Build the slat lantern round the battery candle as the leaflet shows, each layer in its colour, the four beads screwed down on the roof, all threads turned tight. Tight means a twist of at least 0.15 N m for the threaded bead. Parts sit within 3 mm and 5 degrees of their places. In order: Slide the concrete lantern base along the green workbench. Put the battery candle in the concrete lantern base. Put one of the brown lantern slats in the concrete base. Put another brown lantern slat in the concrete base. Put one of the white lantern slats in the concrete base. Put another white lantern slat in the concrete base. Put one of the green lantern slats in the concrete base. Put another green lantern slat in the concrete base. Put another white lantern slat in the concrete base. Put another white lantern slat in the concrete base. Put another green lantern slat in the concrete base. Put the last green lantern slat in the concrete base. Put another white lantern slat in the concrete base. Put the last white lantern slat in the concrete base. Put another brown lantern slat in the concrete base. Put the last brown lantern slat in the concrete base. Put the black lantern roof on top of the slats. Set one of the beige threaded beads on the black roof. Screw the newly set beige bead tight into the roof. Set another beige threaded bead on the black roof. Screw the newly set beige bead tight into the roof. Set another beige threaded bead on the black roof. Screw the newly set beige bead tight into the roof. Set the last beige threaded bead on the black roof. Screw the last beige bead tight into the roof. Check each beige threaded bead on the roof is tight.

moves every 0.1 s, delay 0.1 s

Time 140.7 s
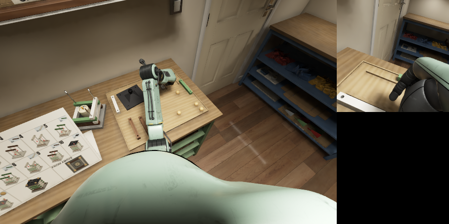C556 R491655406482593533587500550013t520534648i520579650m508553590r486548580e488646295

R499522499
R499520499
R500512500
hold
hold
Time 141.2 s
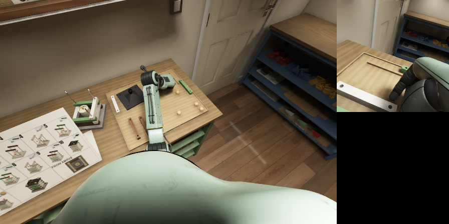C556 R491664406482593532587500550013t520534648i520579650m508553590r486548580e488649291

hold
Rt500502500i500497500
Rt500504500i501496500
Ri501496500
Rt500503500i500501500
Rt500503500
Rt500503500
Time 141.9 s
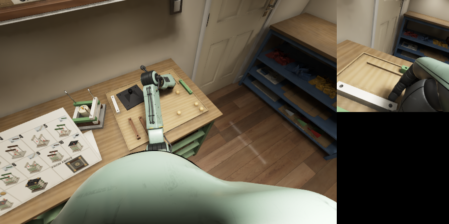C556 R491664406482593532587500550007t520538648i521577650m508553590r486548580e488649291

Rt500503500
Rt500503500
Rt500503500
Rt500503500
Rt500502499i500497499
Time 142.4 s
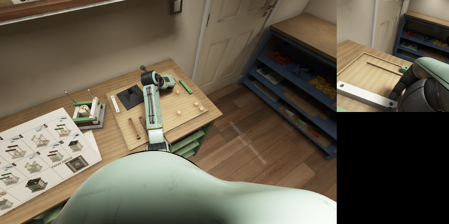C556 R491664406482593532587500550004t520542649i521578650m508553590r486548580e488649291

Rt500507498i501490498m500500497r500501497
Rt501513496i502485496m500499496r500500496
Rt501514495i502484495m500500496
R498492500500499501500t501514495i503484495m500500496r500500497
R495476500500497501500m500500496r500500497
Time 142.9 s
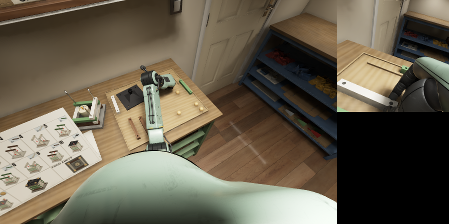C556 R491663406481593532586500550001t520545648i521576650m508553585r486548575e488648292

R488467501500494500500m500500496r500500497
R478470503500488500500i502484495m500500496r500501497
R470479504500484500500m500500496r500501497
R467487505500482500500
R467492505500482501500m500501497r500501497
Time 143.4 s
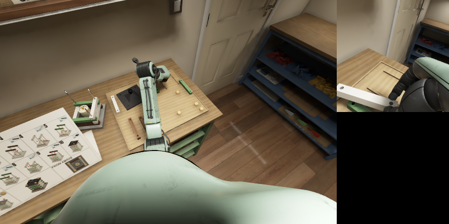C556 R480650407475593528575500567001t520544648i521576650m508553579r486549571e486645296

R468494504500482501500
R467494505501482501500
R467494505501482501500m500501499r500502499
R467495504500482501500
R467495505500482501500
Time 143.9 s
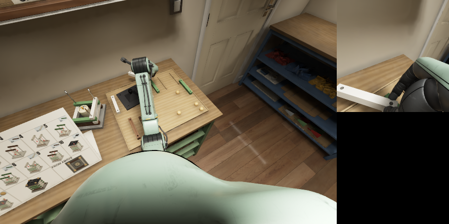C556 R459647410466593516544500590002t520544648i521575650m508554576r486552568e483642301

R467494505500482501500
R467494505500482501500
R467494505501483501500
R467494505501483501500
R468494504500482501500
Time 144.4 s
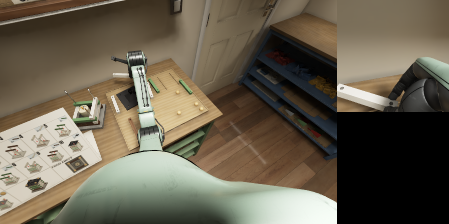C556 R440643412462592504511500599002t520544648i521575650m508555576r486552568e479636307

R469494502500482501500
R470494500500482501500
R471494499500482501500
R473493497500483501500
R474493494500483501500
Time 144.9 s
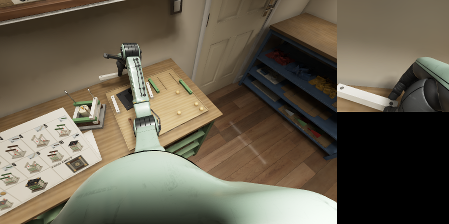C556 R424641411462592491479501598002t520544648i521575650m508555576r486552568e476630313

R476493492500482501500
R477493491500482501500
R478494489500483501500
R479493487500483501500
R480493486500482501500
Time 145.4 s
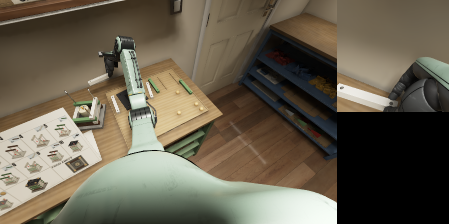C556 R411637405467592479448500585002t520544648i521575650m508555576r486552568e473622319

R481492485500482501500
R482492483500483500500
R482493482499483500500
R483493482499482501500
R483493482499482501500
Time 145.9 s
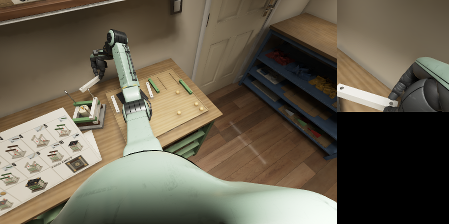C556 R400633395476592468419500559002t520544648i521575650m508555576r486552568e467613323

R482492481500482500500
R482492480500482500500
R481491479499483500500
R479489479499483500500
R477487477500482500500
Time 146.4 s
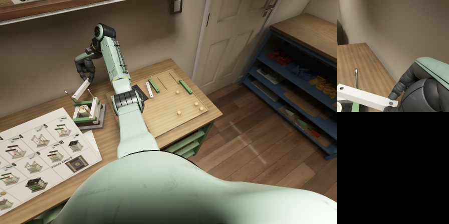C556 R390628383489591461404500528002t520544648i521575650m508555576r486552568e459603326

R475485474500482500500t503513496
R471482472499483500500
R468478470499484500500
R471483473500486500500
R477495479500490501500
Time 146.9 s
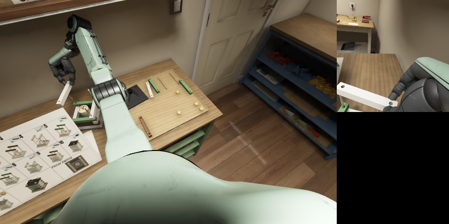C556 R376619369501591459400501499002t521544648i521575650m508555576r486552568e448592325

R486502487499494501500
R495502495
hold
hold
R502501500499499501500
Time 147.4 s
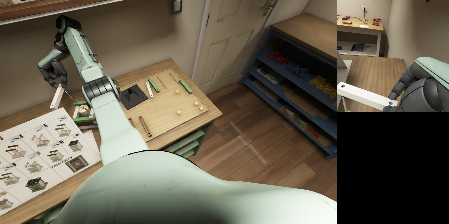C556 R371619364504591459400500491002t521544648i521575650m508555576r486552568e443588324

R503502500499499502500
R502502501500499501500
R501501500501499500500
R500501499501500500500
R500502499
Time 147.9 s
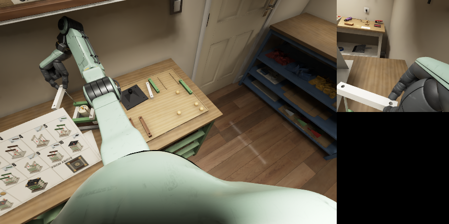C556 R372620364503591459401498489002t521544648i521575650m508555576r486552568e444589324

R500504500
R500505500
R500508500499500500500
R500509501498500500500
R500506501
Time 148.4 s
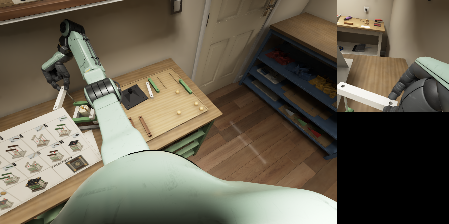C556 R372623364503591458401498489002t521544648i521575650m508555576r486552568e444589324

hold
hold
hold
R500500500498500500500
R500502501497500500500t501514495
R501505501498500500500
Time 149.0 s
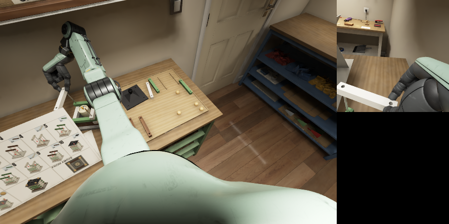C556 R372624364503590456401498489002t521544648i521575650m508555576r486552568e444587325

R501508500
R500506500
hold
hold
R499502501499501499500
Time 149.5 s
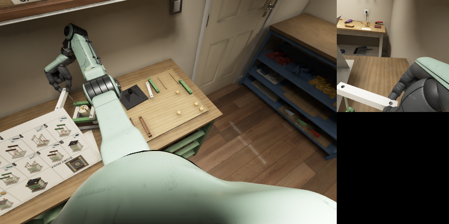C556 R372626364502589455401497489002t521544648i521575650m508555576r486552568e444587325

R499500500499501498500
R499497500
R500499500
R500504500
R500509500
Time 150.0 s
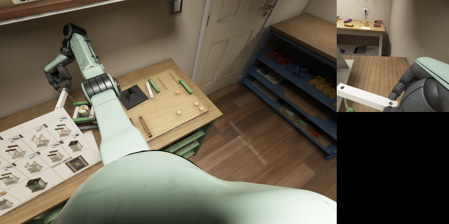C556 R372626364504589454400499490002t521543648i521575650m508555576r486552568e444586325

R500507500
hold
hold
R501515500
R501531500501501501500
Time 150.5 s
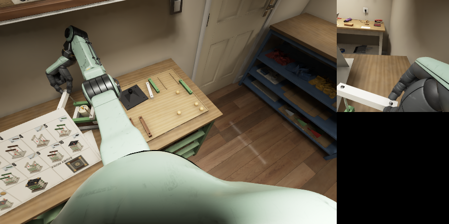C556 R372629364504589455400499490002t521543648i521575650m508555576r486552568e444587325

R501537500
R500534500
R500525499
R500515499
R500507500
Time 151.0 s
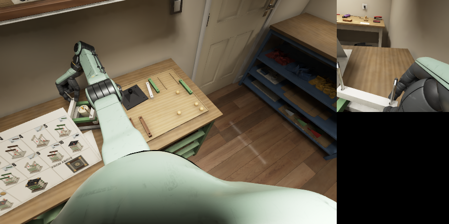C556 R372646364503589455400498491002t521544648i521575650m508555576r486552568e445590324

R500502501501500500500
hold
hold
Rt501510497i501489497
Rt500504499i500496499
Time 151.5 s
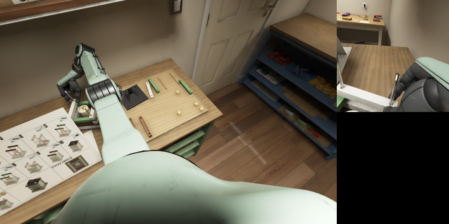C556 R372647364503590456400498491002t520543648i521575650m508555576r486552568e445591324

Rt500499500i501500500
Ri500501500
hold
Rt500500499i500501500
Rt500498500i500502500
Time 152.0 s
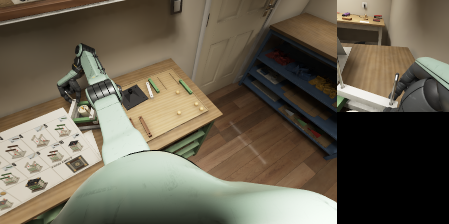C556 R372647364503590456400498491005t520541648i521577650m508555576r486552568e445591324

hold
R500498500
R500485500t500495500m500499506r500498505
R500470501m500498509r500499506
R500458501i499499500m500497506r500499506
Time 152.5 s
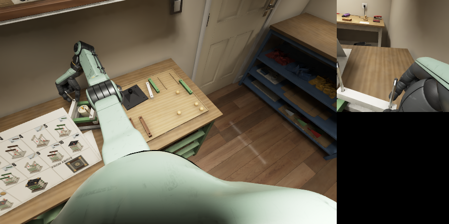C556 R372642364502590456400498491010t520537648i521579650m508553580r486551571e445592323

R501452500t499498501m500500503r500499506
R504452503499502500500m500500503r500498505
R509458508499506500500r500499504
R517478514499512500500m500500503r500499502
R524497519499516500500m500500503
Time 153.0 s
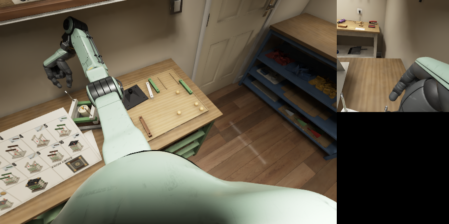C556 R376618368498590456400498501012t519534649i520578650m508552587r486549579e448592325

R526507522498518500500
R526509523498519501500m500501502
R527509523499518500500
R527508522500518500500
R526508521499519500500
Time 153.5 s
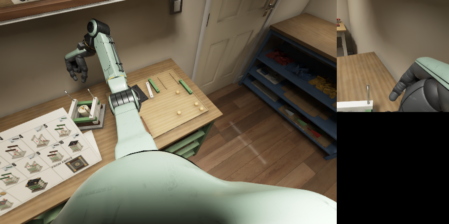C556 R390622381481589458407498536012t519534649i520578650m508553590r487548579e461606325

R527508521499518500500
R528508520500518500500
R530508519500519500500
R531508518499518500500
R532508518499518500500
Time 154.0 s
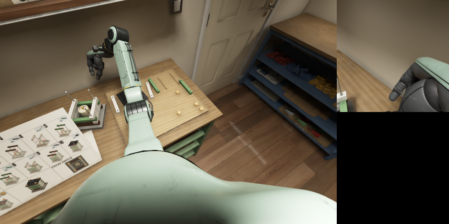C556 R405626393467588466426498567012t519534649i520578650m508553590r487548579e471618322

R534508517500518500500
R536508516500518500500
R537508514499519500500
R539508513500519501500
R541508512500518500500
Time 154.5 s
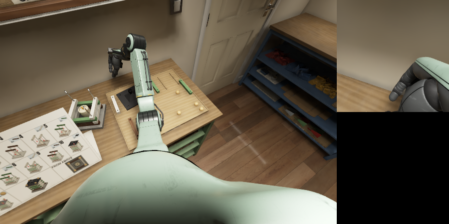C556 R425631402456587480455498589012t519534649i520578650m508553590r487548579e482628316

R542508512499518500500
R541508512500518500500
R541508511500518500500
R542507510500518500500
R543508508500518500500
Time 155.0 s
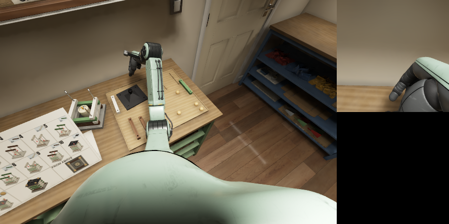C556 R446635408451587494486499599012t519534649i520578650m508553590r487548579e489634311

R543508506500519501500
R543508504499519501500
R544508500499518500500
R544508498500518500500
R545508495500519500500
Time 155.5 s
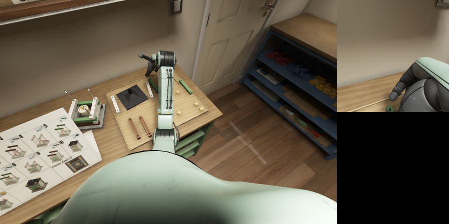C556 R474639411450586513525499597012t519534649i520578650m508553590r487548579e497641303

R546508492500519500500
R547508489500518500500
R548508487500518500500
R548508487500519500500
R547508487500519500500
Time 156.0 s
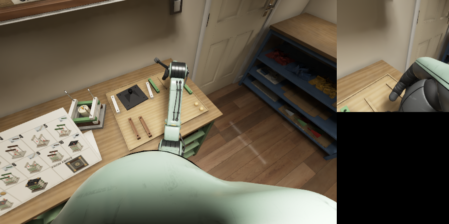C556 R501643406458585531558499581012t519534649i520578650m508553590r487548579e502648293

R547508487500518500500
R547509487500518500500
R547509487500519500500
R545511488499518500500
R533517492499513500500
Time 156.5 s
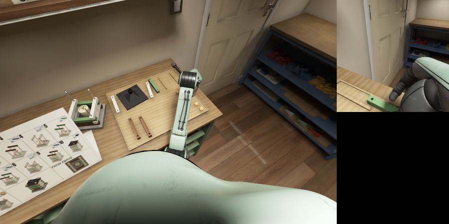C556 R525648400469584543581500559012t519534649i520578650m508553590r487548579e505651287

R520524495500508499500
R509518497500504499500
hold
hold
hold
R499509501
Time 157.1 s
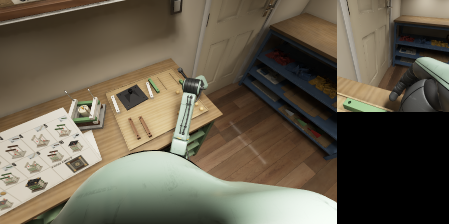C556 R534655398474585546587500550012t519534649i520578650m508553590r487548579e506653282

R499518501
R499522500
R499519500
R499512500
hold
